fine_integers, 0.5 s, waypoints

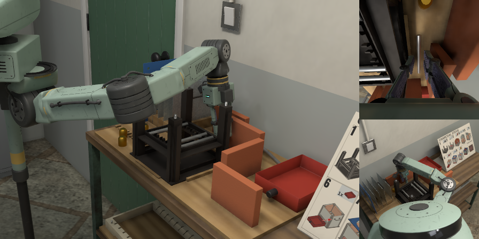R 762 55 78, 13 -10 -99, 82 57 5, 22. Base. Camera 584 -1094 600, 4 92 -39, 100 -3 4
76249,5505,7849,13783,26376,-437,2209,0,0,0

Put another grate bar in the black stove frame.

76923,5102,3233,13800,26363,-400,2210,-4,-19,0
